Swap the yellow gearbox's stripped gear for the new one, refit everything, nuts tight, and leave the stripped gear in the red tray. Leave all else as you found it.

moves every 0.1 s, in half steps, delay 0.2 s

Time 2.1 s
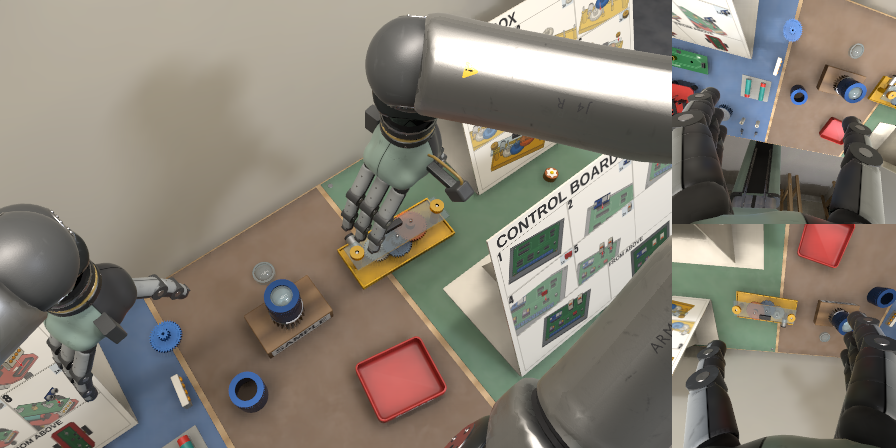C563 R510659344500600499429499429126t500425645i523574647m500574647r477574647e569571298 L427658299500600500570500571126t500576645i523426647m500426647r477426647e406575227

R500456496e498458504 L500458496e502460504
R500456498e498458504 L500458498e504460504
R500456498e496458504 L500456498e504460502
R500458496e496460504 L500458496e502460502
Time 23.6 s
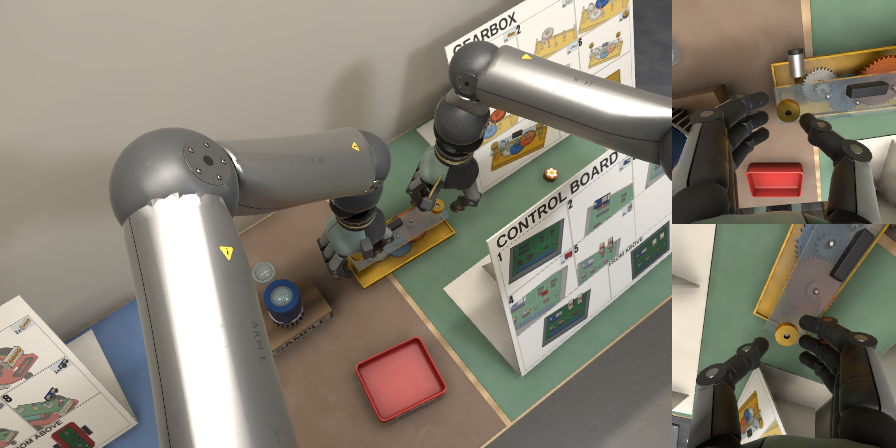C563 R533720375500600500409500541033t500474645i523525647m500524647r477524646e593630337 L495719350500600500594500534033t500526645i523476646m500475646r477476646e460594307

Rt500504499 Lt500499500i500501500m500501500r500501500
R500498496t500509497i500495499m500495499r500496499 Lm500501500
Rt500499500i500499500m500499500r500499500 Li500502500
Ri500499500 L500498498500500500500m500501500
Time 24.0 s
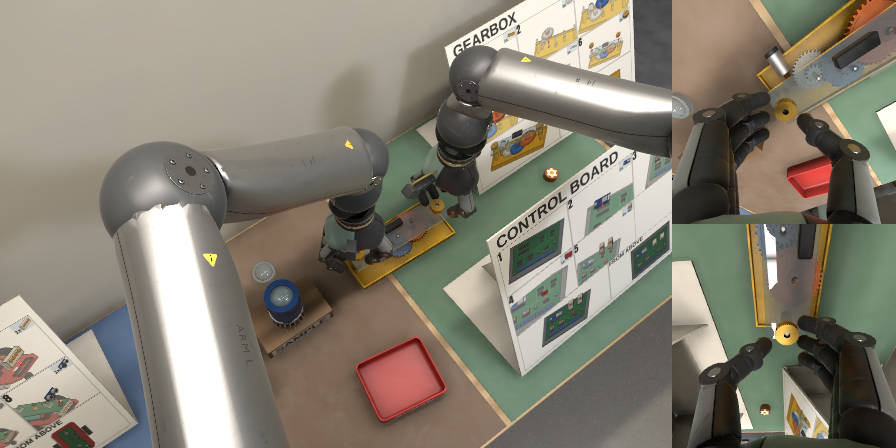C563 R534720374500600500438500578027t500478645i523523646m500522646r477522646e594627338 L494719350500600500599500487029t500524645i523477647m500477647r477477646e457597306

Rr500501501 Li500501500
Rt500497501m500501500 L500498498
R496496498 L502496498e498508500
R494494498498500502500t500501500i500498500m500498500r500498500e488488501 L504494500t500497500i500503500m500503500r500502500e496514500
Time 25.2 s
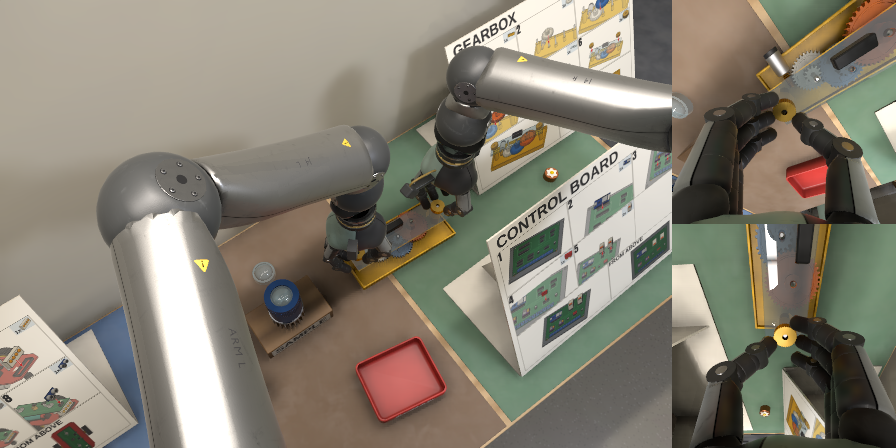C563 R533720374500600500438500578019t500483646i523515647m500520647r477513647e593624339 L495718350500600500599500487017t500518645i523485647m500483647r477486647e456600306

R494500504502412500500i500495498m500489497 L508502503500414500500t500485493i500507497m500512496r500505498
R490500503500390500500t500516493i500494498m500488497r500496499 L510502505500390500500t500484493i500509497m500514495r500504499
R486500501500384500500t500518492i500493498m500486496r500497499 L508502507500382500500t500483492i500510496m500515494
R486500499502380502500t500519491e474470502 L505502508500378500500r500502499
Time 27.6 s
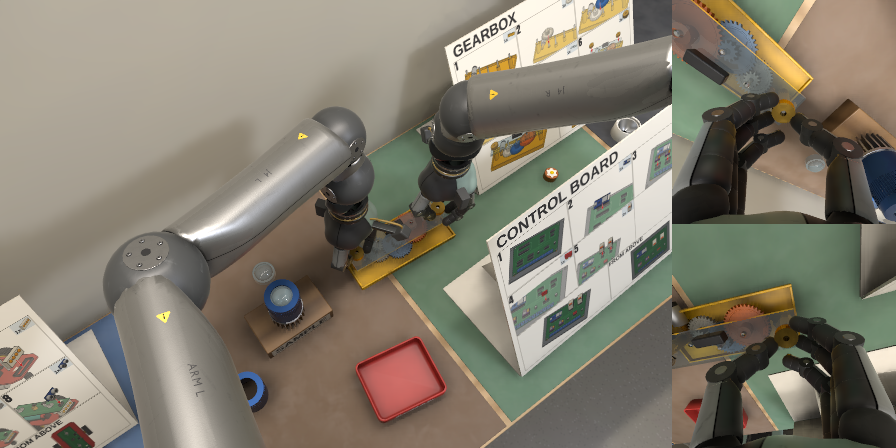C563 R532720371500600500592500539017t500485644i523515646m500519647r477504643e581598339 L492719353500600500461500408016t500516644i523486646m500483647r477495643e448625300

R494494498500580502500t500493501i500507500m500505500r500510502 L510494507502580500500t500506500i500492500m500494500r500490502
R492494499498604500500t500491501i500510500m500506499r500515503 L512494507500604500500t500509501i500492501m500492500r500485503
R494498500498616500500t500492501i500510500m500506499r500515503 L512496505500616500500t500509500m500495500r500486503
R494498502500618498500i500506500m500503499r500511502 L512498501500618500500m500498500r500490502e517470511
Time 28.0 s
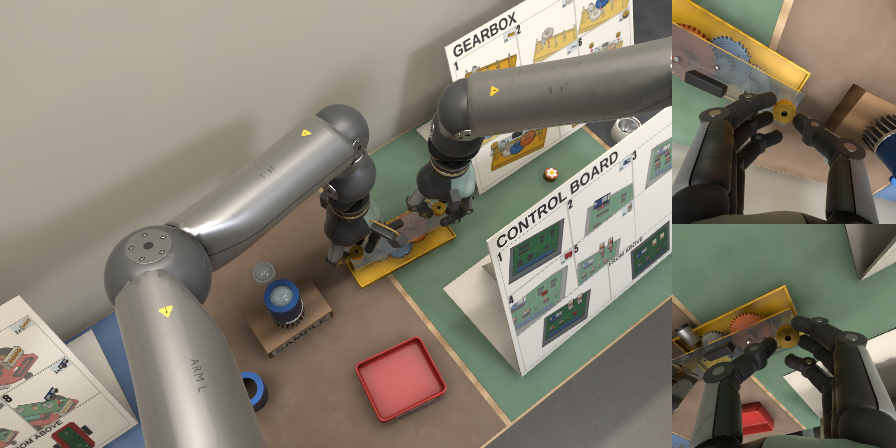C563 R531720371499600500600501508023t500482644i523518646m500523648r477508643e583600339 L493719354500600500434500425022t500520644i523482646m500480647r477491643e449623301

R496498504500618498500i500501500m500499500 L510498497500618500500t500502500r500494501e519468513
R496498506498618500500t500498500m500497500 L510498495500618500500r500497501e515472509
R497500508498618500500i500498500m500497500r500502500 L509498493500618498500e513474509
R497500508500618500500m500498500 L507498490500620498500e512468507
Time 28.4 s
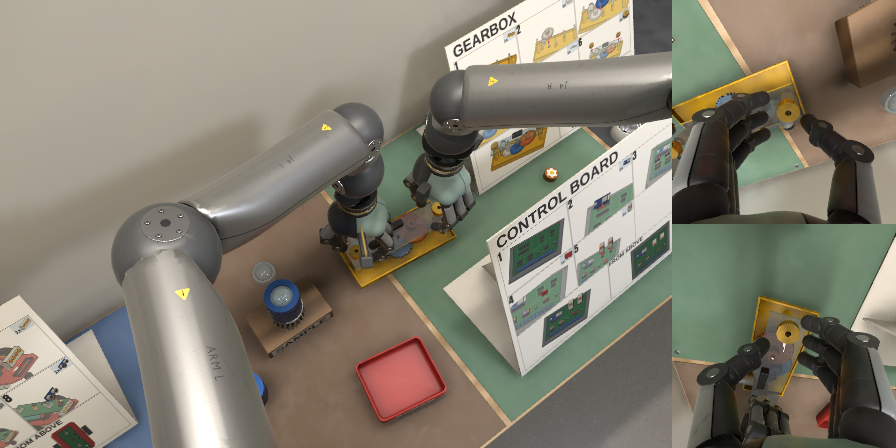C563 R529720371500600500569500428035t500475645i523526646m500528646r477522646e586608340 L495718355500600500400500504035t500527644i523476647m500475647r477478646e452617304

R499498508500618498500 L505498490502620500500
R504498506498618498500 L505500486502618500500
R506498506498620500500 L503498486500618500500
R510498507500620500500 L499498488500618500500
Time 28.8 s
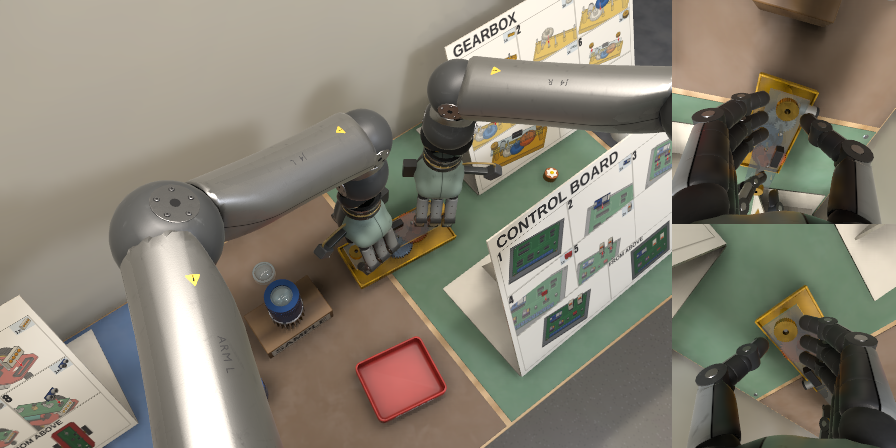C563 R528720374500600500487500401033t500474645i523525646m500525646r477524646e587615340 L497718354500600500440500580034t500527645i523476647m500475647r477476647e454610306

R510498505500616498500 L497498490500616500500
R510498503500618500500 L495498488500618500500e518462505
R510498501500618500500 L493498489500618498500
R512498499498618500500 L493498491500618498500
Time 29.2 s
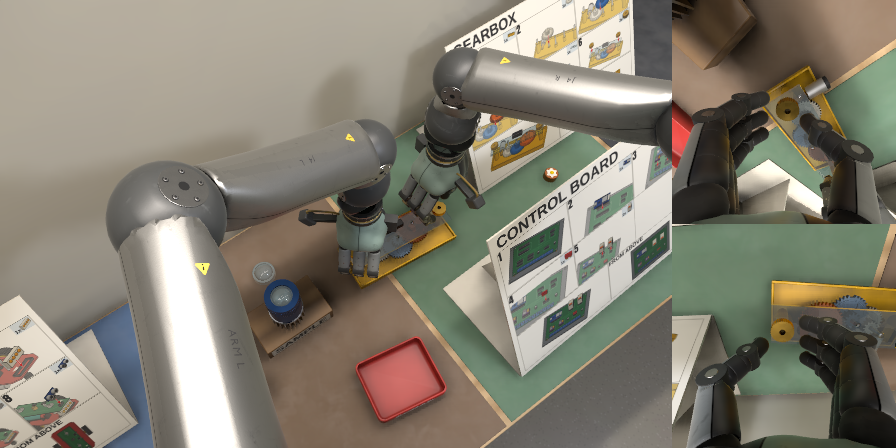C563 R530720375500600500415500448033t500474645i523524646m500525646r477524646e588622339 L497718351500600500525500597034t500527645i523476647m500475647r477476647e456603306

R512498495498616500500 L492498493500616500500
R511500493500612500500t500501500e506516498 L490498497500612500500i500501500m500501500r500501500
R507500492500594500500e502500500 L494498498500594500500t500497500i500502500m500503500r500503500e504498498
R505498492500572500500t500505499i500498500m500498500r500498500e498486504 L498498498500572500500t500496499i500503499e488520497
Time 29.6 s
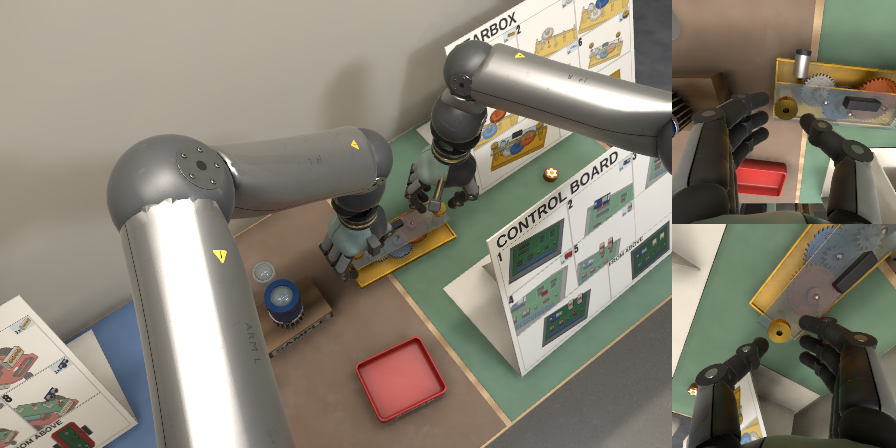C563 R532720376500600499406500534033t500474645i523524646m500525646r477524646e592627338 L495718350500600500591500542034t500527645i523476647m500475647r477476647e460595307

R500498494500542500500t500501500i500500501m500499500r500500501e496486504 L498500498500542498500t500500501i500501500m500501500r500501500
R500498496t500502500i500497500m500497500r500497500 Lt500498500i500501500m500501500r500501500
Rt500507498i500496499m500496499r500496499 Lt500495499i500503500m500503499r500503499
Rt500514496i500492498m500493499r500492498 Lt500500501i500501500m500501500r500501500
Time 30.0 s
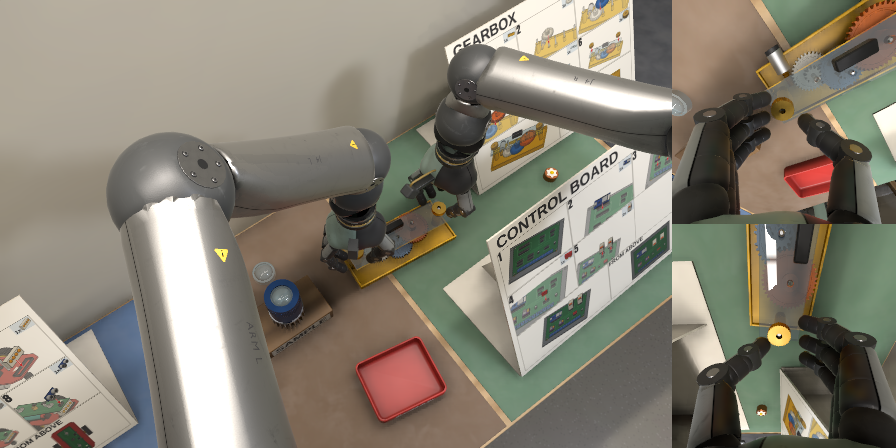C563 R533720375500600500437500578030t500476644i523524647m500524646r477524646e593626339 L495718350500600500599500488029t500524644i523478646m500478647r477478647e459595307

Rt500515495i500492498m500493498r500492498 Lt500498500i500501500m500501500r500501500
R503496492t500497502i500501501m500501501r500501501 L500496500500500502500t500501500i500499500r500499500e496508500
R505492486t500491503e502492502 L498494502r500499500e498514498
R505494486500500498500t500488503i500505501m500503501
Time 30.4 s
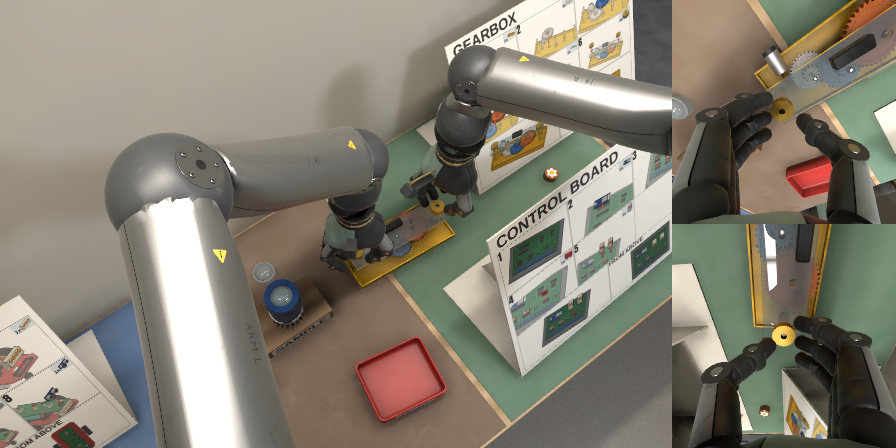C563 R533720374500600500438500578017t500484642i523518645m500519646r477518645e593626339 L495718350500600500599500487027t500523645i523480646m500479646r477479646e459595307

Rt500498501i500500501r500500501 Li500501500m500501500r500501500
Rt500504500i500495500m500499500r500495500 Lt500496500i500504500m500504500r500504500
R500500496t500509500i500492500m500499500e492494501 L500502498t500493500i500508500m500508500r500508500e496514500
R500502496t500505500i500497500r500494500 Lt500490500i500504500m500505500r500506500e494516500
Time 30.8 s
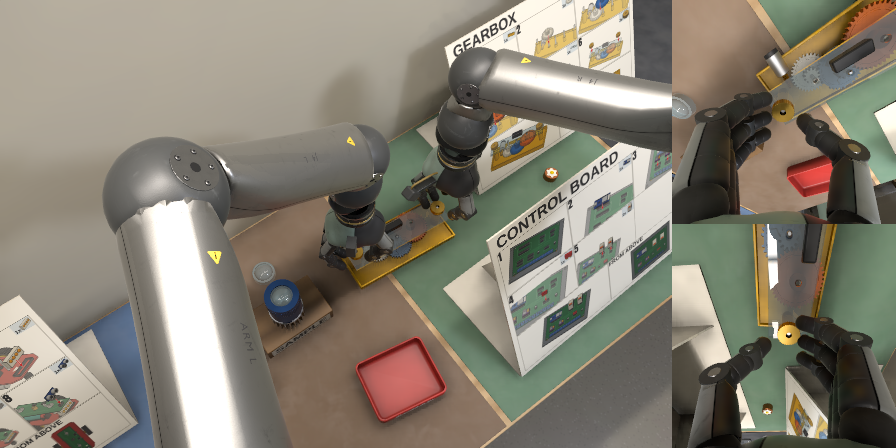C563 R534719373500600500438500578029t500476645i523521647m500523647r477521647e595624339 L494718351500600500599500487026t500523644i523479646m500479646r477479646e458596307

Rt500505500i500500499r500495500 Lt500496501i500505500m500499500
Rt500501500i500498500m500499500r500499500 L502498498502500500500t500502500i500505500r500505500
R502502498500498500500t500506498i500495499m500495499r500498499e490494501 L502502498502498500500t500495498i500503499m500506498r500502499e498514502
R500502500500480500500t500513494i500490497m500491497r500495497 L502502498500480500500t500487494i500506497m500512496r500506497e494522500
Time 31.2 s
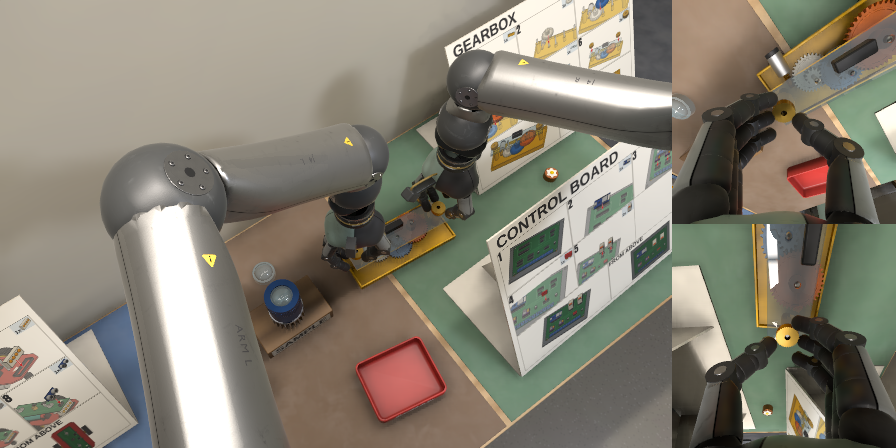C563 R534720373500600500438500578022t500483645i523517647m500522647r477514647e594624339 L494718351500600500599500487018t500518645i523484646m500482647r477485646e457598306

R498502502500456500500t500517492i500489496m500489496r500492496 L504504496500456500500t500484493i500507497r500506497
R494502502500424500500t500512495i500492497m500493498r500495498 L508502499500424500500t500487495i500505498m500510497r500504498
R492500503500398502500t500513494i500492497m500492498r500496499 L510500503500398500500t500488495m500511497
R488500501500384502500t500515494i500491497m500490498 L510500505500384500500t500487495i500507498m500512497r500502500
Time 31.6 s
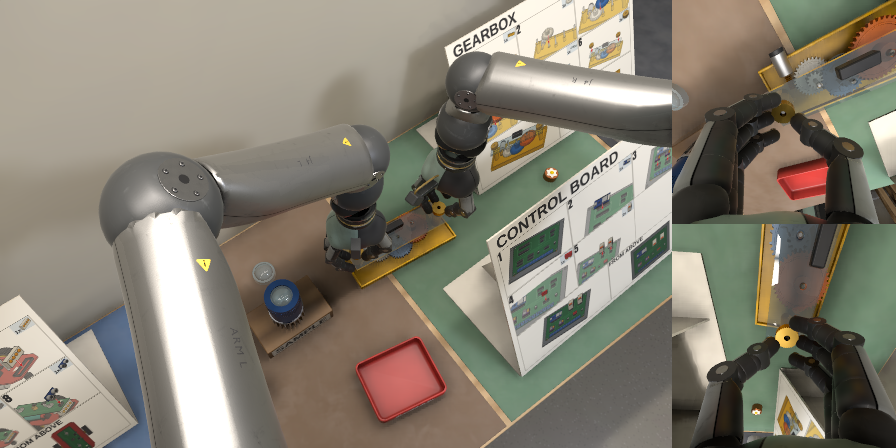C563 R534720373500600500426500567016t500487644i523514646m500520646r477510645e593622339 L495719351500600500600500504016t500516644i523488645m500482646r477491644e456601306

R486500499500380500500t500517492i500490497m500489497r500497499e468472500 L508500507500380500500t500486494i500508497m500514496
R484500495502382500500t500518492i500489497m500489497r500497499e468468502 L505500508500382500500t500485493i500509496m500515494r500503499
R485500491500380502500e474474500 L503502508502382500500t500486493i500510496m500516494e506528500
R485500487500380502500e478484498 L503500508502382500500e504522500
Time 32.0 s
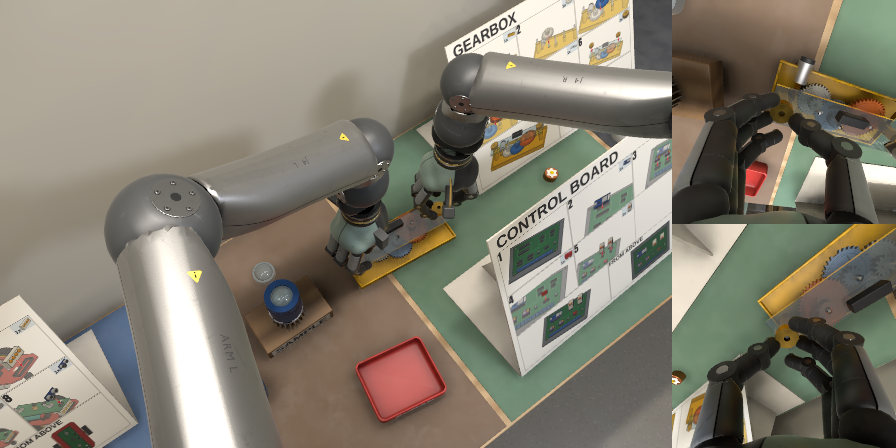C563 R533720375500600500400500492015t500487644i523514646m500520646r477506643e590617340 L496719352499600500565501576015t500514643i523487646m500481647r477493644e454609305

R485500485500382500500 L501500510502382500500e504526498
R487500483500380500500 L499500510502382498500
R489502481500380502500 L497500508502380498500
R491502479500382502500 L498500506502380498500
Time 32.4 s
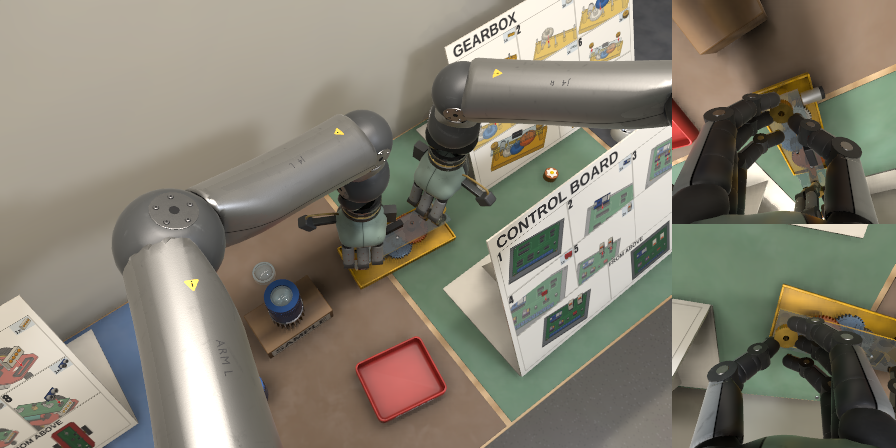C563 R531720374501600500444500417015t500486644i523513646m500519646r477504643e586611340 L496719354499600500482500598014t500513643i523487646m500482647r477495643e454614305

R495500480500380502500 L496500506502380500500
R499502480500382502500 L496500504500384500500
R501502484500386502500e490486497 L496500502502386500500e500518496
R503502484500386500500e494490500 L496500500502386500500
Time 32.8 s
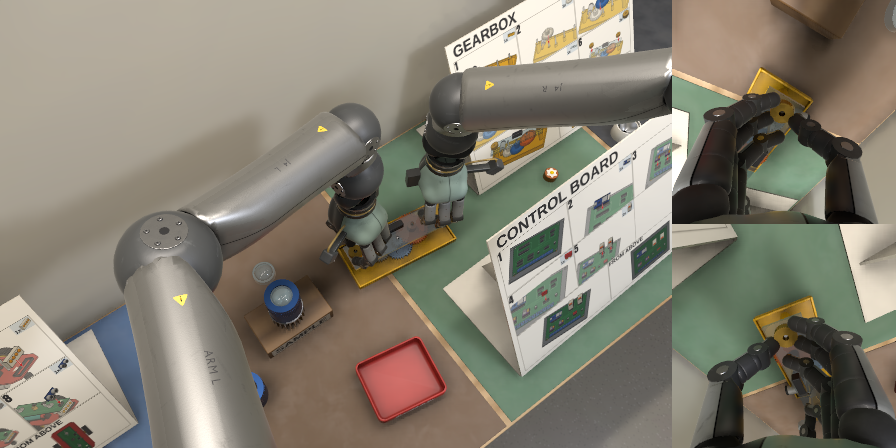C563 R530720372501600500519500402014t500486644i523513646m500518646r477504643e583604339 L494719355499600500417500556014t500514643i523487645m500482646r477495643e452621303

R505502486500388502500e496494500 L494500498502388500500e496504498
R507502488500386502500e494486498 L494500494502386500500i500508497
R509502493500386502500e498494500 L497500492502386500500e494512496
R508502495500396500500t500509496i500494498m500495499e504506502 L499500492500398500500t500492497i500504499m500507498e500502500
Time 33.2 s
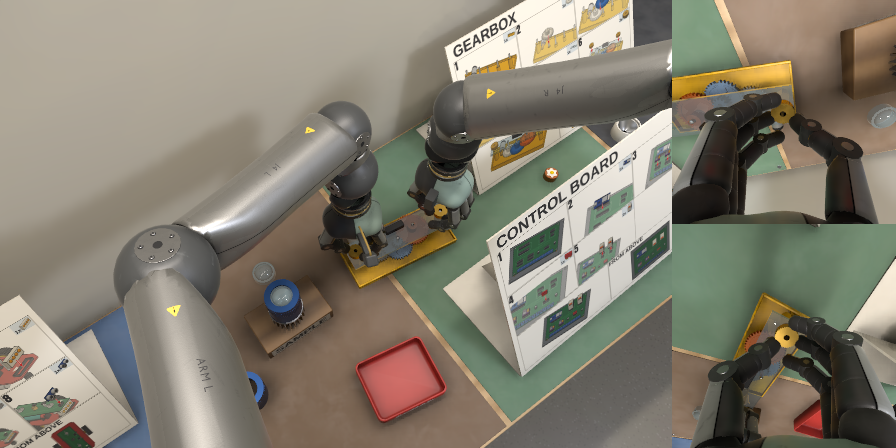C563 R531720370501600500592500460014t500487644i523514647m500519646r477504643e582600339 L492719355499600500407499465014t500515643i523488645m500483646r477495643e450624302

R506502496500420500500t500499500i500499500m500499500e502506500 L500500494500420500500t500501500i500500501m500501500e504500502
R504500498500450502500i500501500m500499500r500501500 L502500496500450500500i500499500m500499500r500499500
R502498500500478502500t500499500m500500499 L502498498500478500500
R500498498498508500500t500499500r500502500 L502496500500508500500t500500499i500498499r500498500
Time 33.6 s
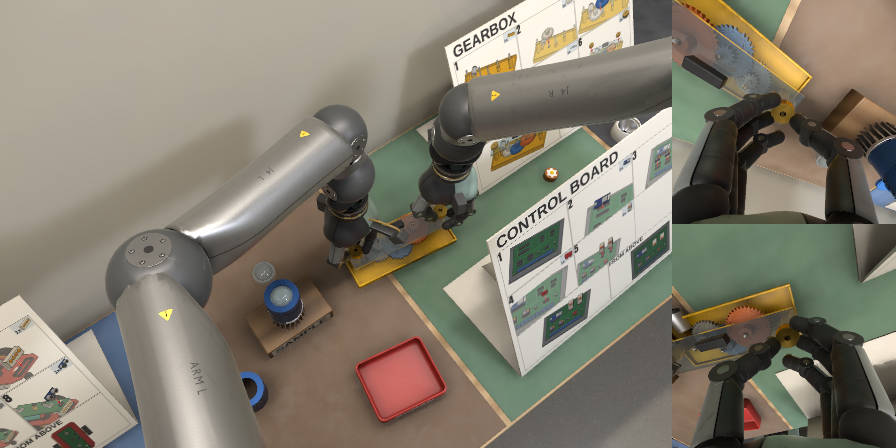C563 R532720369501600500595499533016t500487644i523515647m500520647r477504643e583598339 L491719354499600500455500411015t500516644i523488645m500482647r477495643e449625301

R496494498498536500500i500501500m500501500 L504494502500536500500i500498500m500499500r500498500
R494494498500566500500t500495500i500505500m500505500r500506501 L506492504500568500500t500504500i500494500m500495500r500494501
R494496498500596500500t500489500i500510499m500509500r500515502 L510494507500596500500t500508501i500490501m500492500r500486503e517474513
R494496498500612500500i500511499m500509499r500516503 L512496507502612500500t500510501m500494500r500485503e519470515
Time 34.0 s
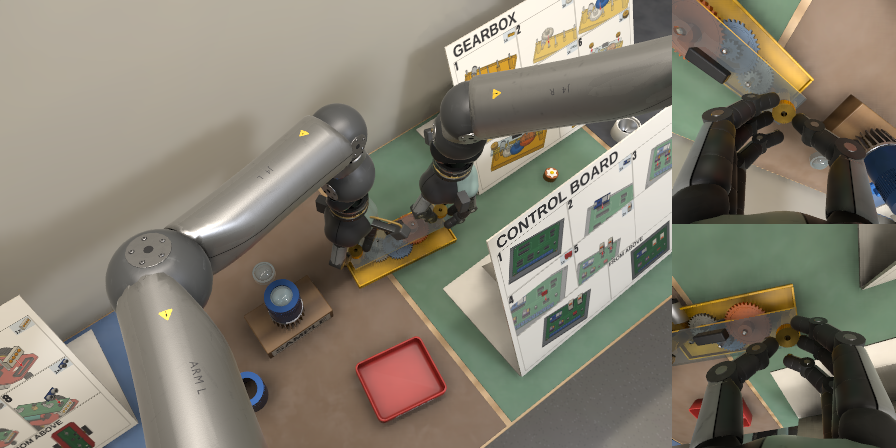C563 R532720369500600499595500530019t500485644i523516647m500522646r477505643e583598339 L492719354500600500453499412019t500518644i523486645m500481647r477494643e449624301

R494498502500618500500i500506500m500505500r500513503 L514498503500618500500t500510501m500498500r500487503e521474514
R496498504500618500500i500502500m500501500r500508502 L512498499500618500500t500504501i500497501e517474511
R496500504500618498500i500499500m500497500 L510498497500618500500t500500501r500496501e517472511
R496498506500618498500m500496500 L509498493500618500500t500498500
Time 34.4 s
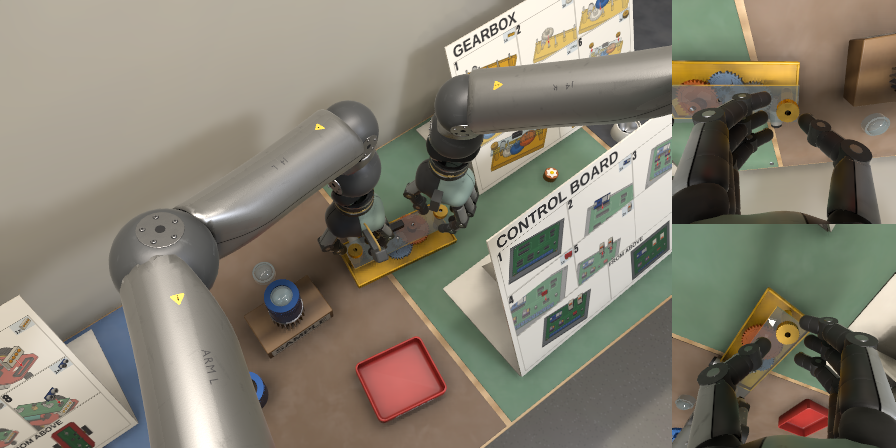C563 R530719369500600500588500453037t500476644i523526646m500531646r477520645e586605340 L494718356499600500404499473034t500526645i523477646m500475647r477480646e452619303

R497498508500620500500m500496500 L507498490500618500500
R499498510500618500500i500499500m500496500r500501500 L507498488500618500500r500499500
R501498508500616500500 L507498488500618500500
R504500506500618500500 L503498488500618500500e515464509
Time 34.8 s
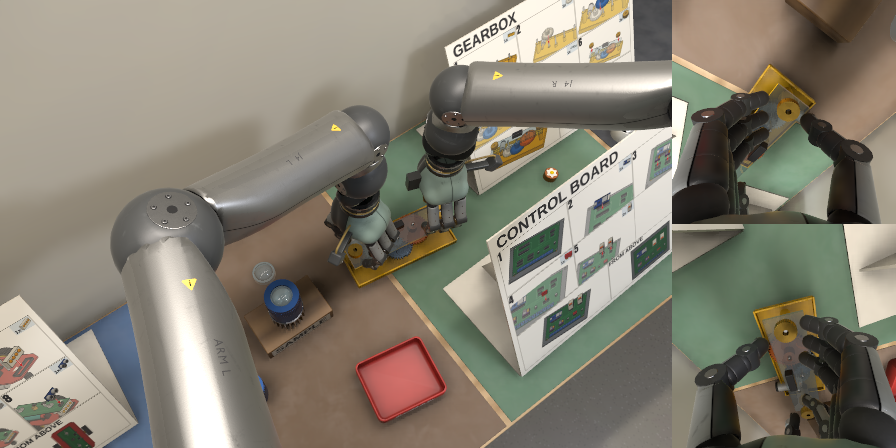C563 R529719371500600500529500404036t500474644i523525646m500528646r477523646e588613340 L496718355499600500412499548034t500527645i523476647m500475647r477476647e454612305

R508500507498620500500 L499498488500618500500
R510498505498618500500 L497498488500618500500
R510498503500616500500e502518498 L497498488498618500500
R510498501500618498500e500518496 L493498489500618500500
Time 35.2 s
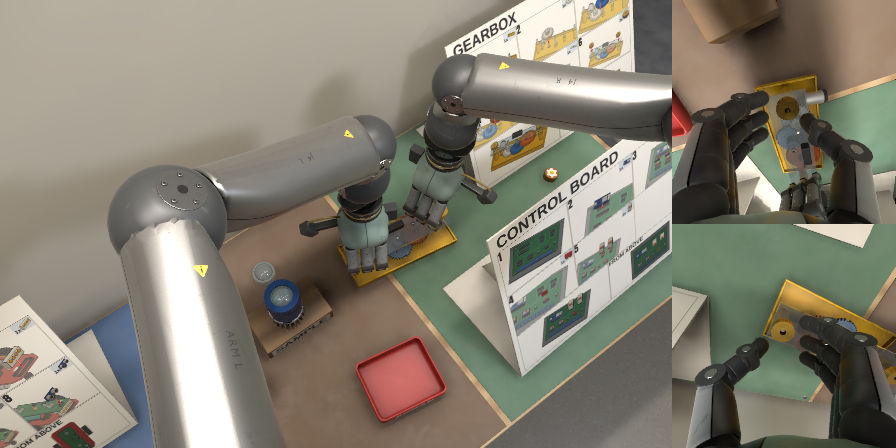C563 R530720373500600500435500424033t500474644i523525646m500525646r477524646e589620339 L497718353499600500494499600033t500527645i523476647m500476647r477476647e456605306

R510498501500620500500 L493498491500618500500
R510498497500618500500 L491498491500618500500
R513498493500616500500 L492498493500616500500
R511498493500602500500t500502500i500497500m500498500r500497500e506512498 L494498498500602500500t500497500i500503500m500503500r500503500e506496500
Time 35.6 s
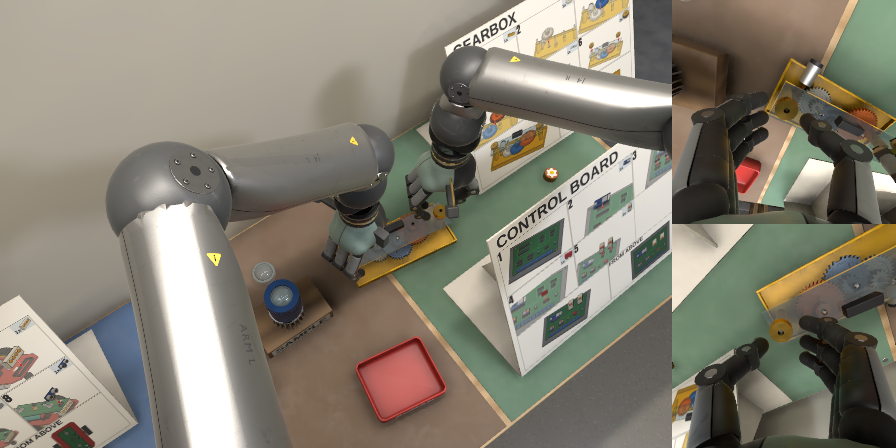C563 R532719374500600500400500503033t500474644i523525646m500525646r477524646e592624339 L495718351499600500573500568033t500527645i523476647m500476647r477476647e459597307

R507500492500582500500t500501500i500499500m500499500r500499500e500492502 L498500500500582500500t500496499i500503499m500502499r500502499e490520497
R502498494500554500500t500508498i500496499m500496499r500496499e496482504 L498500498500554500500t500499500i500501500m500501500r500501500e486526497
R500498494500524500500t500501500i500498500m500499500r500499500 L498498498500526500500t500499500i500501500m500501500
R500498496t500503500m500499500r500498500 L498498498t500492498i500504499m500504499r500504499
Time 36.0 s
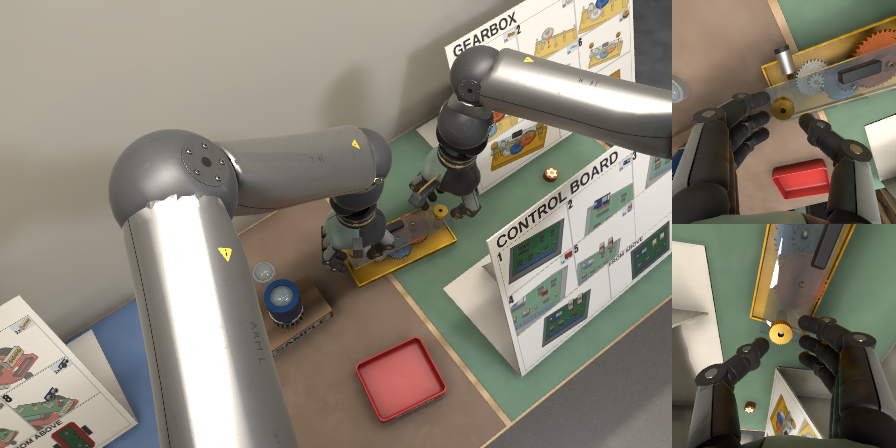C563 R534720373500600500425500566032t500474644i523524646m500524646r477523646e595627338 L495718351499600500600501505031t500526645i523477647m500477647r477477647e459595307

R500498498500500500500t500509498i500495499m500495499r500494499 Lt500500501i500501500m500501500r500500501
Rt500516495i500491498m500491498r500491498 Lt500497500i500502500m500502500r500502500
Rt500513495i500493498m500493498r500493498 Lt500502501i500499501m500499501r500499501
Rt500494502i500503501m500503501r500504501
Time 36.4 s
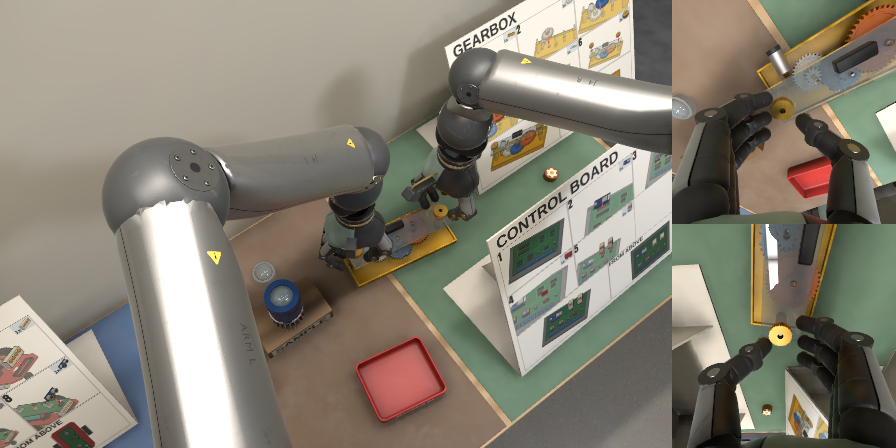C563 R534720373500600500437500578026t500478644i523521646m500522646r477520646e595625339 L494718351499600500599501487024t500521644i523480646m500479646r477479646e458596307

Rt500489504i500506502m500504502 Li500499500
R501496492t500487504i500507502m500504502 L498498500
R505496486t500492502i500503501m500502501e506492502 L496498502498500498500e494514500
R505496488t500498500 Le496516500
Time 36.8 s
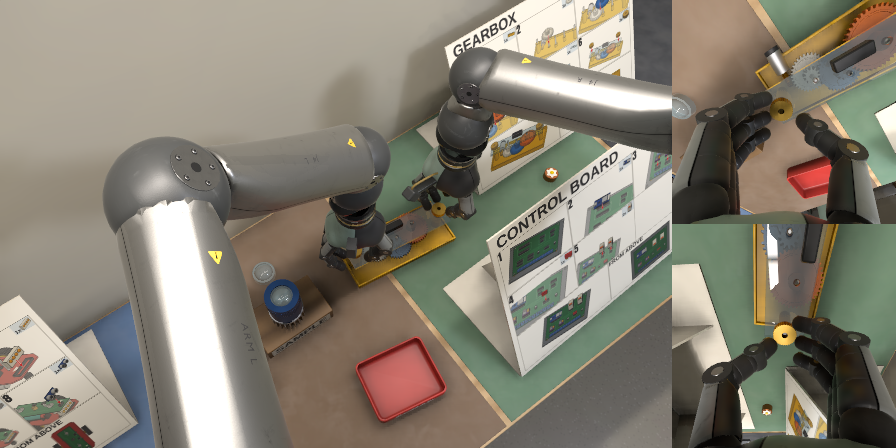C563 R534720373500600500437500578021t500481644i523519646m500520646r477518646e595625339 L494718351499600500599501487026t500522645i523479647m500478647r477478647e458596307

Rt500502500i500498500m500499500r500500501 L498498498t500499500i500501500m500502500r500502500
R500500496t500507499i500495499r500496500 Lt500496500i500504500m500505500r500505500
Rt500510499i500491499r500492500e494498500 L500500498t500495500i500508500m500506500r500509500e498514502
R500500496t500511500i500495500r500494500 Lt500495500i500507500m500506500r500506500e496518500
